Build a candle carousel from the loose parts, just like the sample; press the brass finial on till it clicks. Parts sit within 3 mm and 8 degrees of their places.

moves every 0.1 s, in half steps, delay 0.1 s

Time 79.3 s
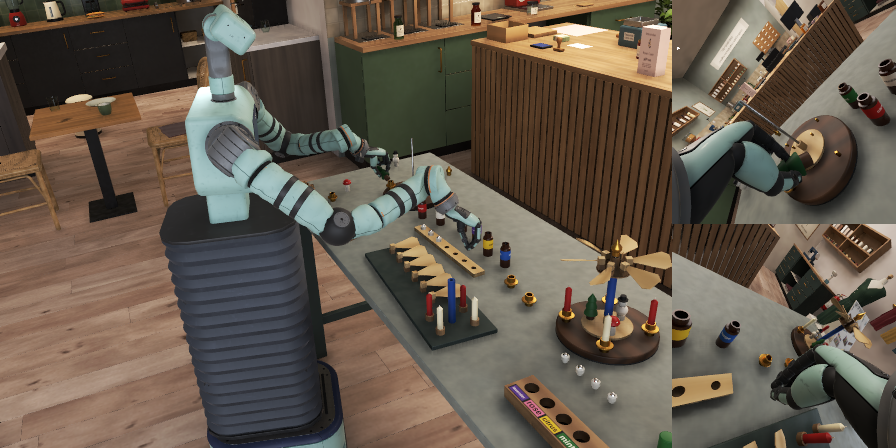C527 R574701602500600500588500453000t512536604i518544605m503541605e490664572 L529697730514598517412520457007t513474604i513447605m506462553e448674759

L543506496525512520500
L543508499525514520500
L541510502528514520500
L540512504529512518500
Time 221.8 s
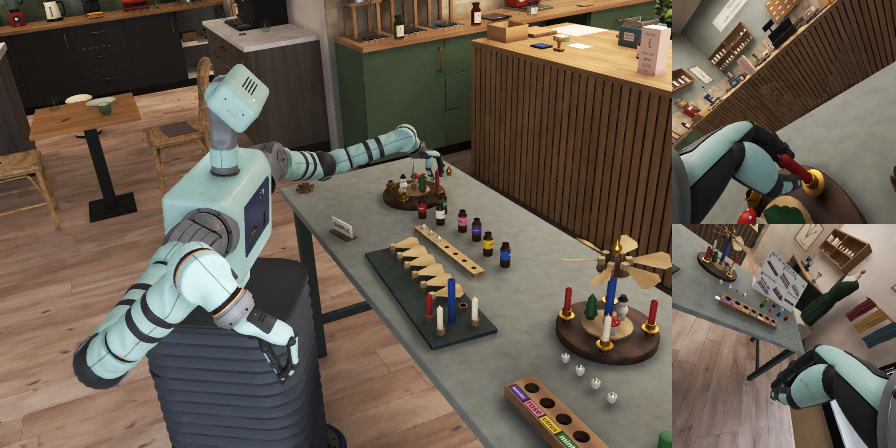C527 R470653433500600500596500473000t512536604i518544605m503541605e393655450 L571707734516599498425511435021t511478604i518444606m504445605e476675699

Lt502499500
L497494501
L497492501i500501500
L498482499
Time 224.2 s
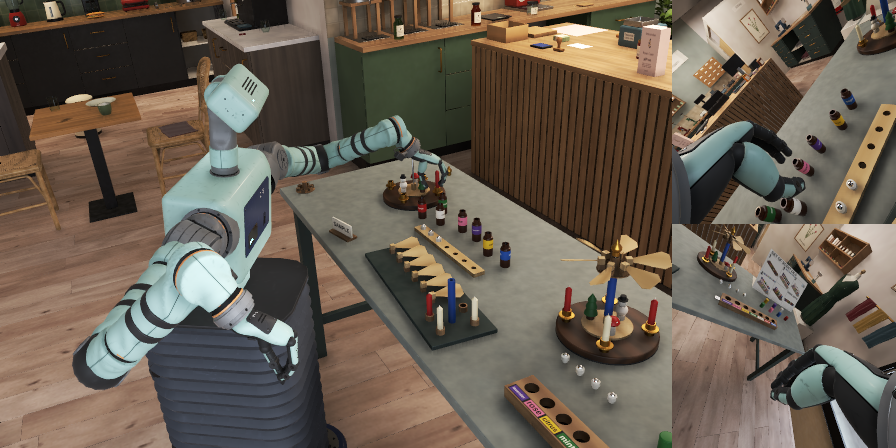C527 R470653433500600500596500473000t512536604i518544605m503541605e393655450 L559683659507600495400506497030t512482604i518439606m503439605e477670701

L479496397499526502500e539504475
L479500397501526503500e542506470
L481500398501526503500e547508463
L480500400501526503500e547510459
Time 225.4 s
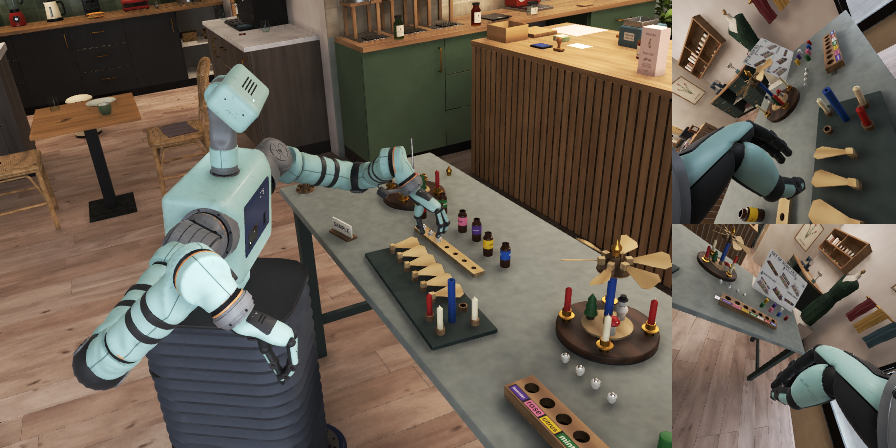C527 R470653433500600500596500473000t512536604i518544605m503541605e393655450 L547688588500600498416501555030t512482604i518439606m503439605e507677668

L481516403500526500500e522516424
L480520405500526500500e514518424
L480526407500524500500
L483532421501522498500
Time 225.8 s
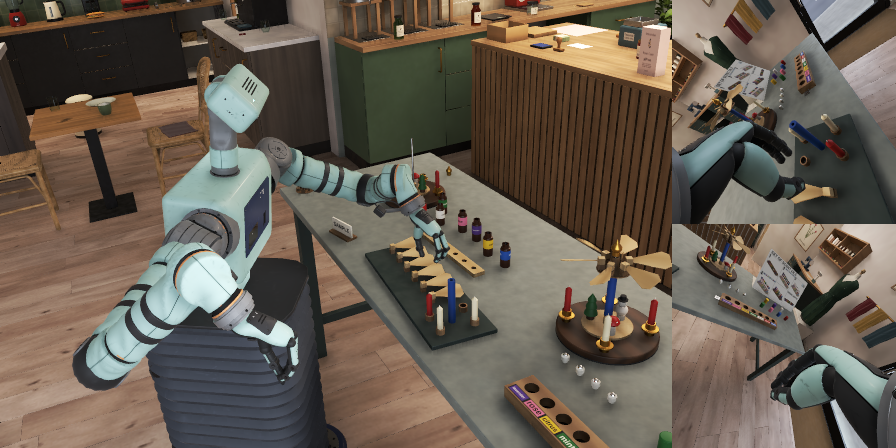C527 R470653433500600500596500473000t512536604i518544605m503541605e393655450 L544693569499600499427500568030t512482604i518439606m503439605e511680651

L485536437501520498500
L491534461500514500500
L496526483500510500500
L497514498
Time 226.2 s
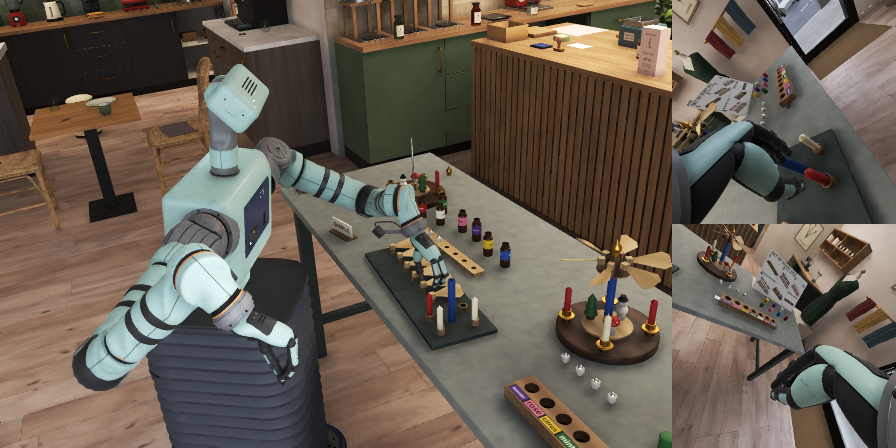C527 R470653432500600500596500473000t512536604i518544605m503541605e393655450 L542700559500600501435499576030t512482604i518439606m503439605e510683643

L496504502
L499498502
hold
hold
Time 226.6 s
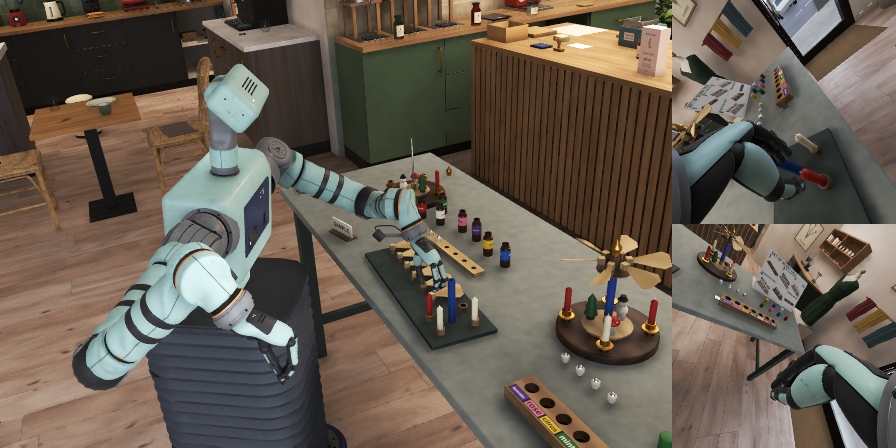C527 R470653433500600500596500473000t512536604i518544605m503541605e393655450 L542701559500600501436499576030t512482604i518439606m503439605e510684643

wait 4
L499498506
hold
hold
hold
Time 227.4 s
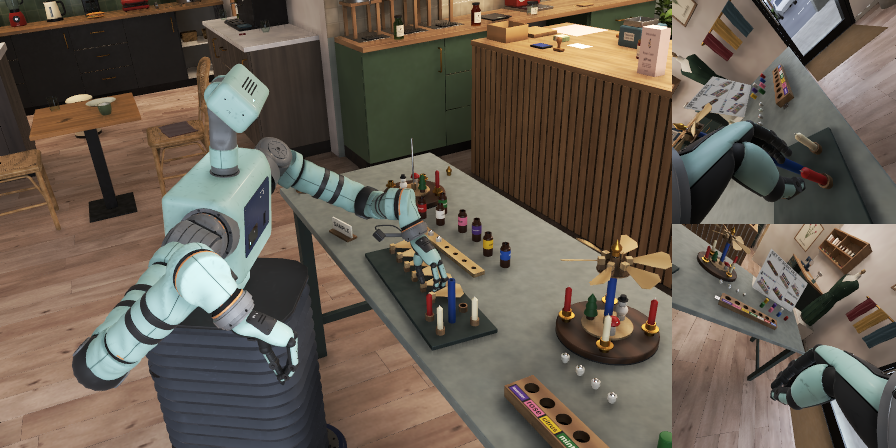C527 R470653433500600500596500473000t512536604i518544605m503541605e393655450 L542701559500600501435499576030t512482604i518439606m503439605e509684644

L498508503498500499500t500496500i500505500m500505500
L498522503t501495499i500504499m500502499
L498534503t500497500i500503500m500502500
L498540503t500498500i500503500m500501500
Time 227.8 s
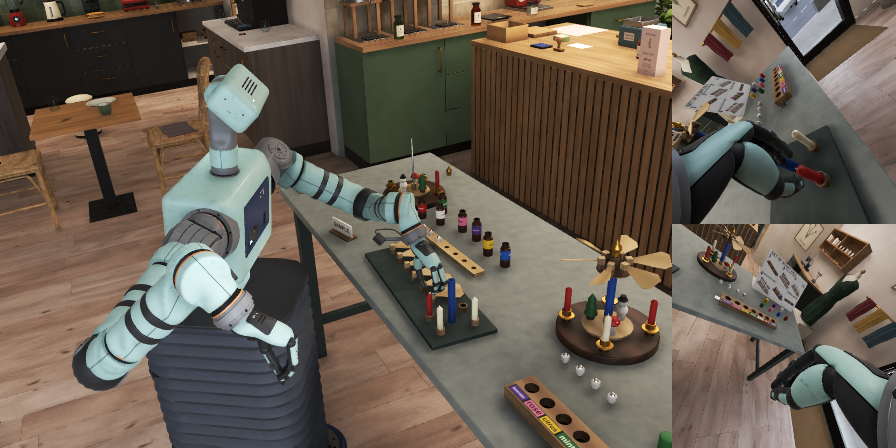C527 R470653433500600500596500473000t512536604i518544605m503541605e393655450 L542706560500600500435500576023t513478604i518443605m504442605e507687645

L499536502t500494499i500505499m500503500
L499526502t500500501i500501500m500501500
L498512503m500501500
L498502503
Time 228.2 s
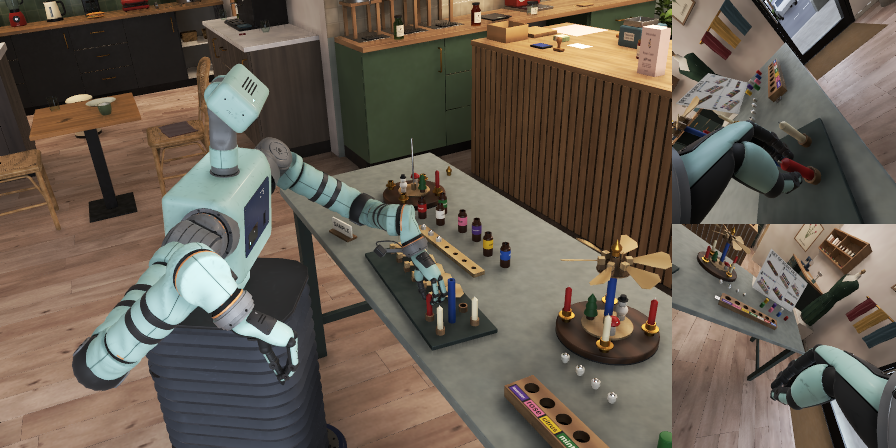C527 R470653433500600500596500473000t512536604i518544605m503541605e393655450 L542712560500600500436500576020t513477605i518445605m504444605e505690645

Lt500501500
Lt500496499i500503500m500502500
Lt500493499i500505500m500505500
Lt500494500i500505500
Lt500496500i500506500m500505500
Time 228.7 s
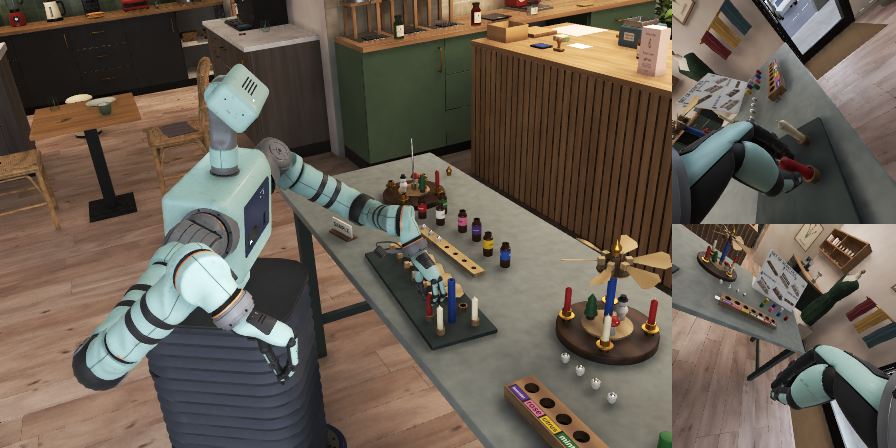C527 R470653433500600500596500473000t512536604i518544605m503541605e393655450 L542713560500600500435500576012t513473605i518449606m504448605e505690645

Lt500496500i500506500m500505500
Lt500501500i500501500m500505500
Lm500505500
Lm500505500
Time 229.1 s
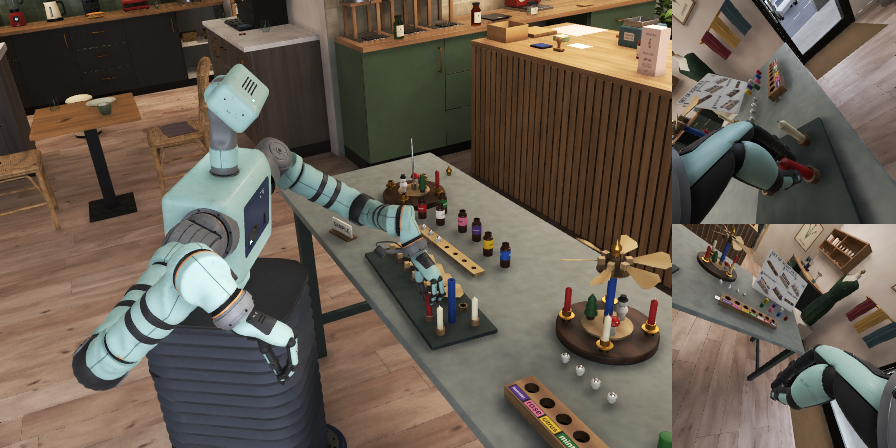C527 R470653433500600500596500473000t512536604i518544605m503541605e393655450 L542712560500600500435500576009t512474605i518450606m504453605e505690645

Lm500505500
Lt501494499i499505499m500500499
Lt501489497i499508497m500500498
Li499507498
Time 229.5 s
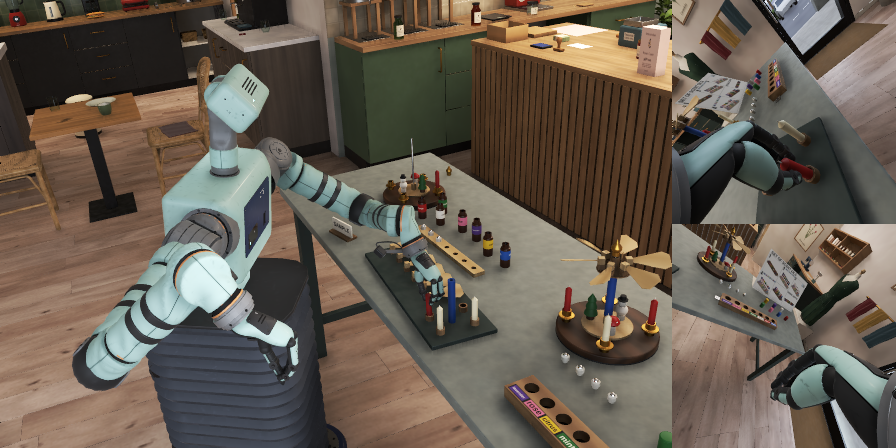C527 R470653433500600500596500473000t512536604i518544605m503541605e393655450 L542713560500600500435500576006t512472605i518451606m503455604e505690645

Lt501489497i500508497m500501499
Lt501490497
Lt501491497
hold
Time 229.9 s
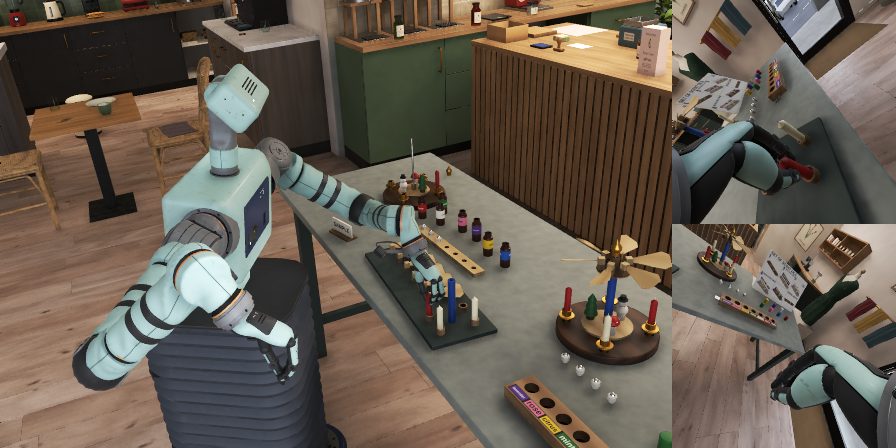C527 R470653433500600500596500473000t512536604i518544605m503541605e393655450 L542713560500600500435500576006t512471604i518451606m503455604e505690645

hold
L499474502
L498450503
L498442511500496500500t503490497i499509497m500502500
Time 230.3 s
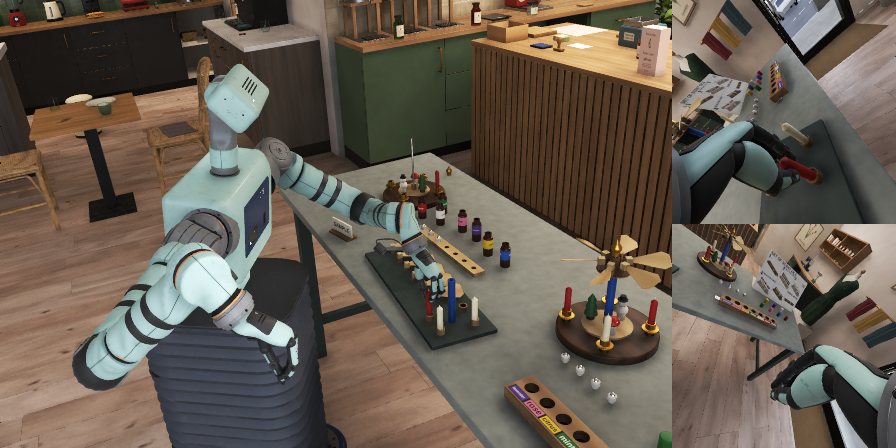C527 R470653433500600500596500473000t512536604i518544605m503541605e393655450 L542707560500600500435500576005t511471604i519451606m503455604e507687645

L499442521499492502500e513482506
L498444541499488502500
L497446562500484500500t503489496i498510496
L496450582500482500500t503487496i498511496
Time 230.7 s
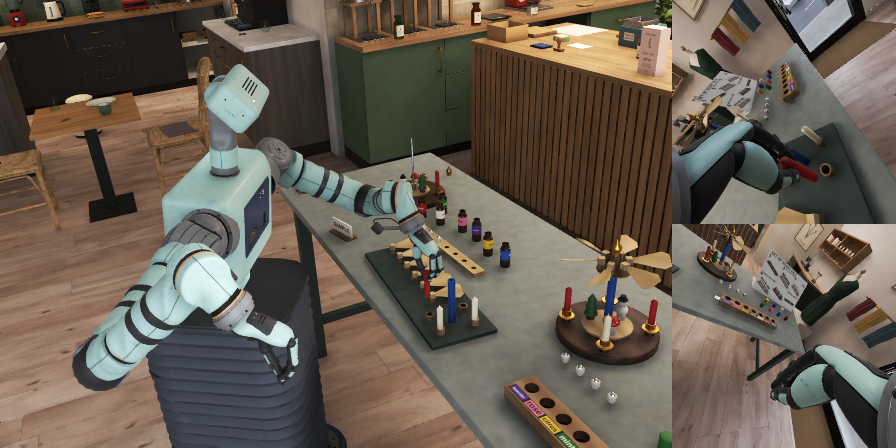C527 R470653433500600500596500473000t512536604i518544605m503541605e393655450 L542694570500600499428501569005t512471604i518451606m503456604e509683651

L494458596500482500500
L496466601500482500500
L496474604502480501500e475480581
L495478606502480501500e468480581
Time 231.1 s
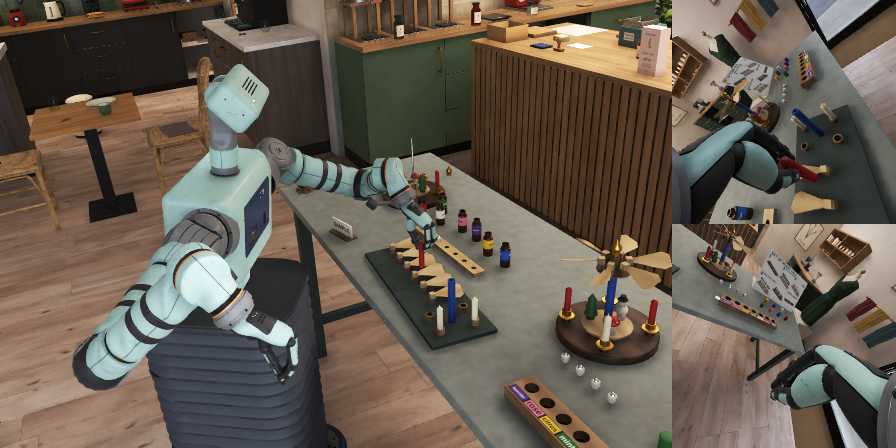C527 R470653433500600500596500473000t512536604i518544605m503541605e393655450 L541688589500600499420501559005t512471604i517450606m503456605e506678668

L495482606500480500500e461478584
L497486607502480501500e453478582
L497488607502482501500e446478579
L495490606502482501500e438478577
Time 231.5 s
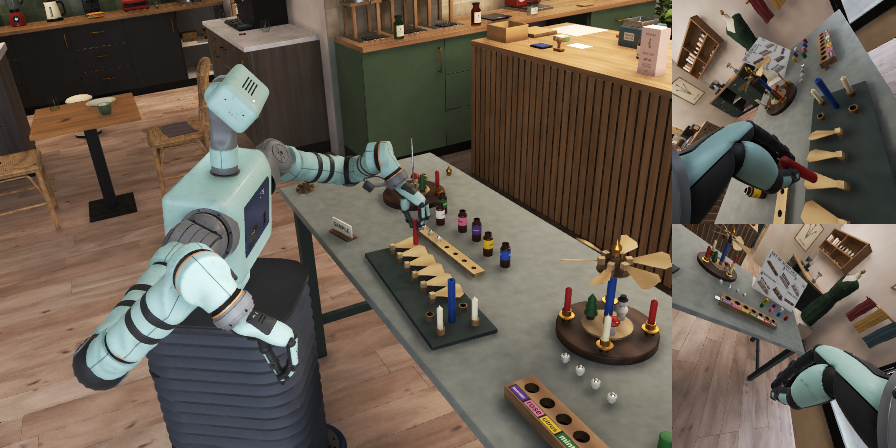C527 R470653433500600500596500473000t512536604i518544605m503541605e393655450 L540685612501600499412501547005t512471604i517450606m503456605e495673686

L494494607502480501500e432480571
L496494608500480500500e426482562
L495496606500480500500e424486554
L494496607502480501500e425490545
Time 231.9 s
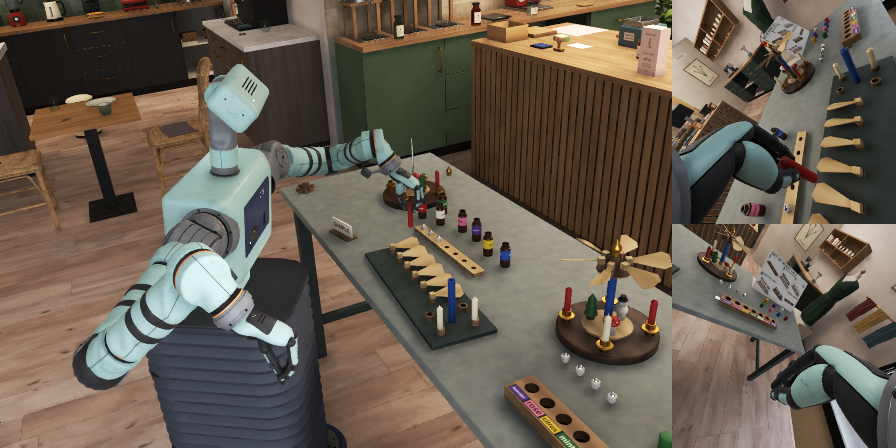C527 R470653433500600500596500473000t512536604i518544605m503541605e393655450 L538684638501600499405501532005t512471604i517450606m503456605e478670700

L496498608502482501500e428498535
L497500607502480501500e431506527
L497502607503480499500e434512518
L496502608503480499500e440516512
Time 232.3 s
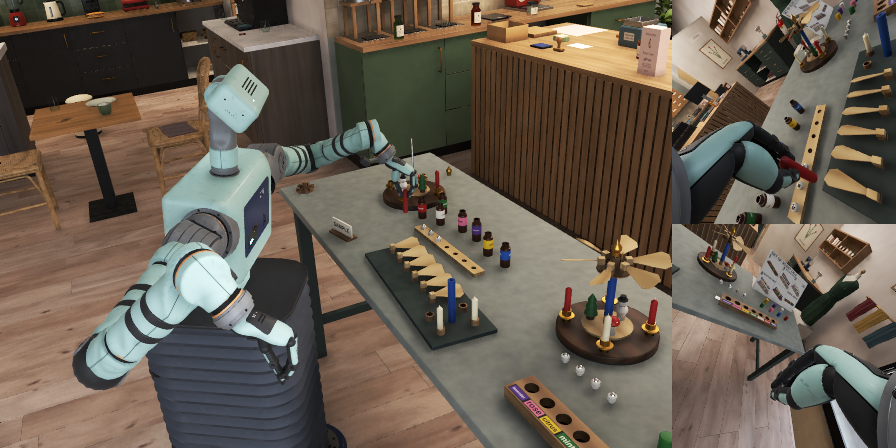C527 R470653433500600500596500473000t512536604i518544605m503541605e393655450 L538684658501600499402501520005t512471604i517450606m503456605e463671706

L494504607502480501500e448516508
L496504608502480501500e453518504
L496504608503480499500e460516501
L494508607502480501500e468516499
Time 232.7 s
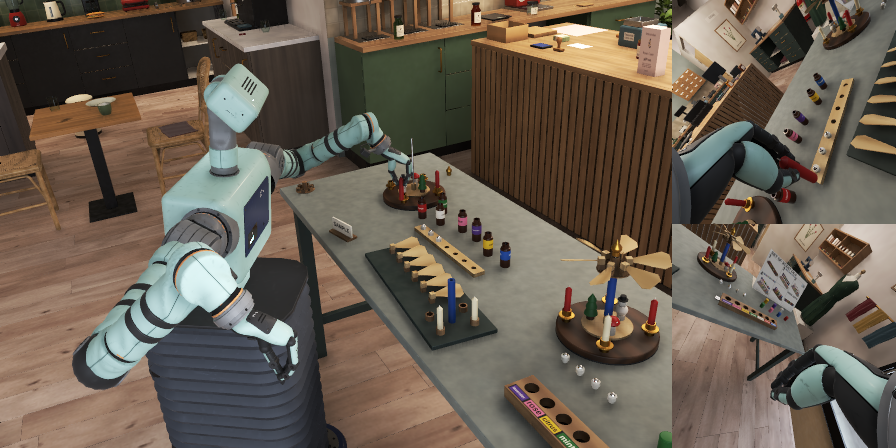C527 R470653433500600500596500473000t512536604i518544605m503541605e393655450 L537685681501600499400501506005t512471604i517450606m503456605e452675707

L494508607500480500500
L496508608501480498500
L496510608503480499500
L494512607502480501500t502488496i500513495e493510496
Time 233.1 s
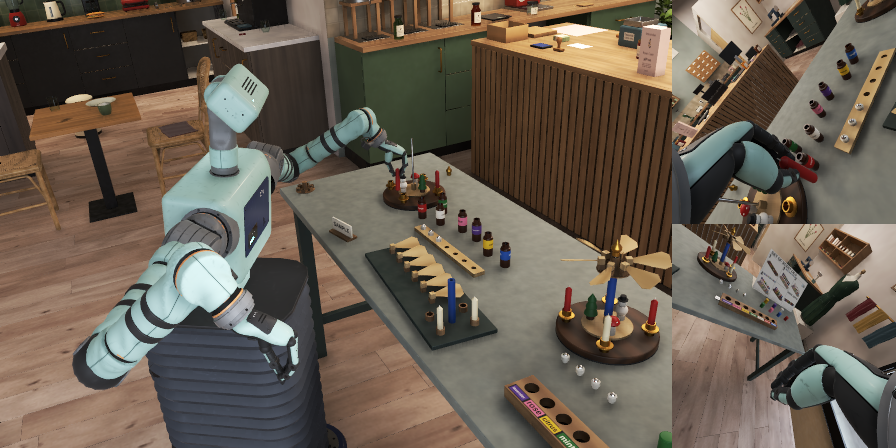C527 R470653433500600500596500473000t512536604i518544605m503541605e393655450 L536687707501600499401501489005t512471604i517450606m503456605e448677706

L495512606502480501500e500510496
L495514606503480499500e505506496
L495516606503480499500e508502498
L494518605502480501500e513498499
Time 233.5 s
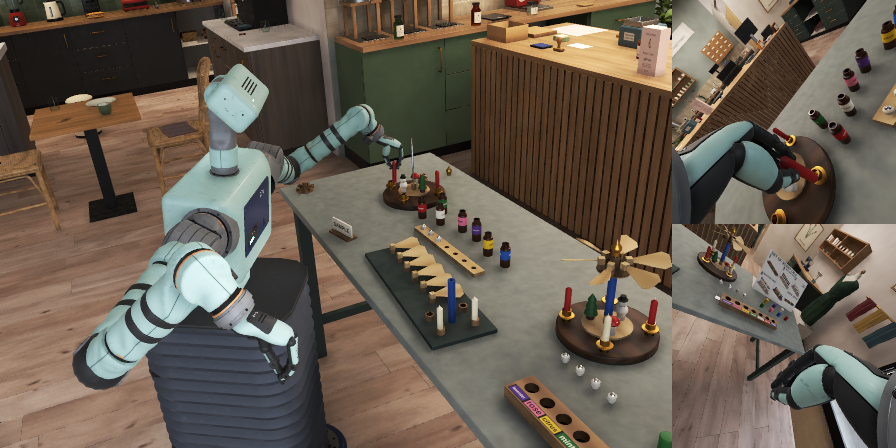C527 R470653433500600500596500473000t512536604i518544605m503541605e393655450 L535690727501600499403500477004t511471604i519451606m503456605e449678706

L494520605502480501500e519496500
L494524605503480499500
L493528597503480499500
L495528572503484499500
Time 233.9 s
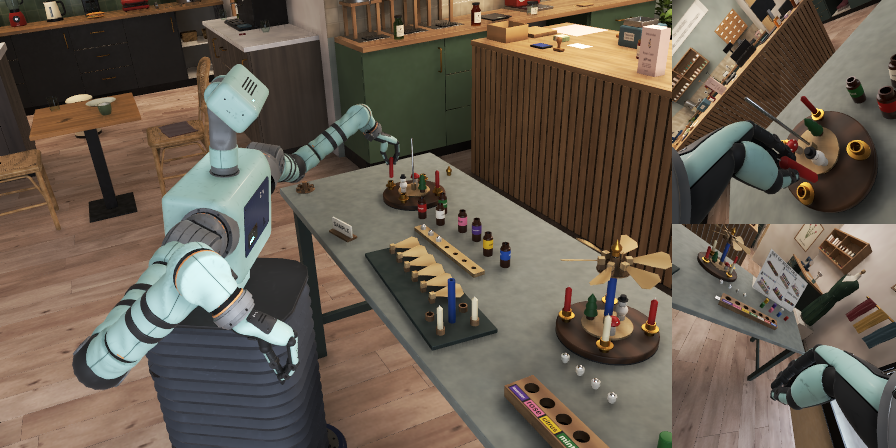C527 R470653433500600500596500473000t512536604i518544605m503541605e393655450 L534696751501600499408500462004t511471604i519451606m503456605e454677706

L496524547503488499500
L496518526t504488496
L495512511502496501500
hold
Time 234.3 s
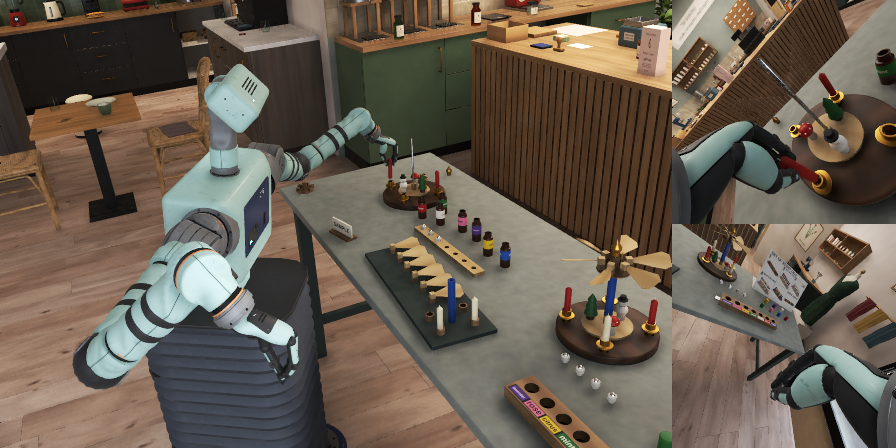C527 R470653433500600500596500473000t512536604i518544605m503541605e393655450 L533700756500600499409500458004t512471604i519451606m503456605e456677706

hold
hold
hold
hold
L498498499
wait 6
L497498501499500497500
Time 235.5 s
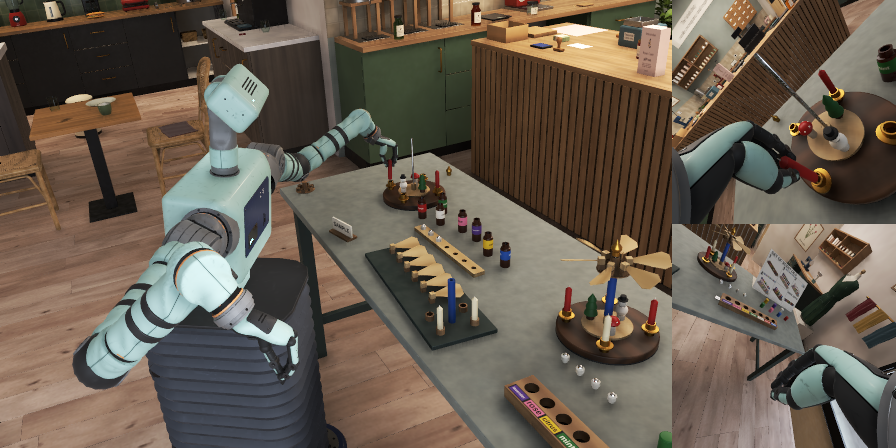C527 R470653433500600500596500473000t512536604i518544605m503541605e393655450 L533701755501600500409500458004t512471604i519451606m503456605e456677705

L496502502498500492500t505488496i498513495m501500500
L493506503499500490500
L496506502
L497508501
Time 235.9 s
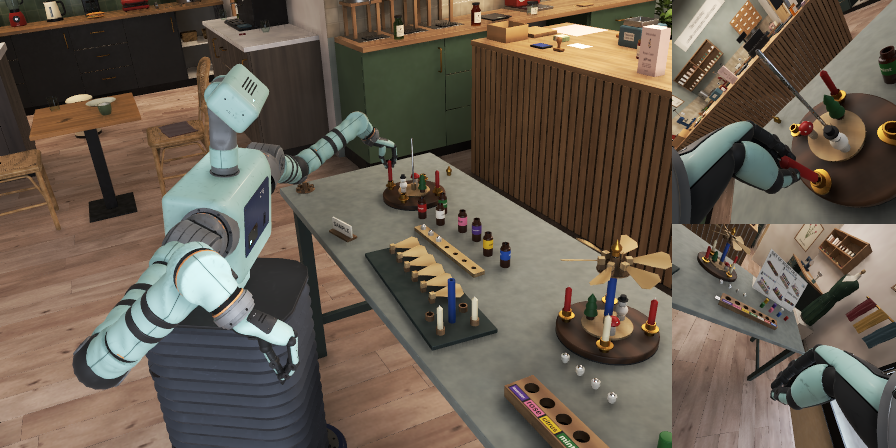C527 R470653433500600500596500473000t512536604i518544605m503541605e393655450 L533702756505600499410504457005t513471604i518451606m504456605e454679705

L498508499
L498508499
L498506499
L497506501
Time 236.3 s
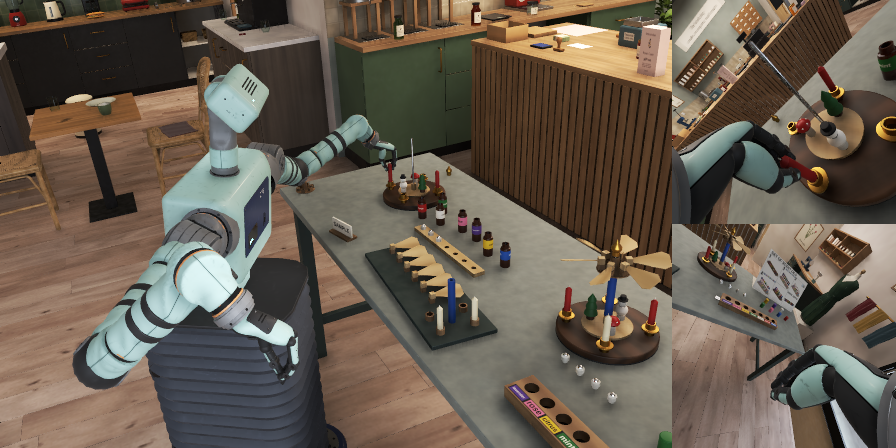C527 R470653433500600500596500473000t512536604i518544605m503541605e393655450 L533705756505600499410504457005t514471604i518451606m504456605e454680704

L497508501
hold
hold
Lt502488496m499500500
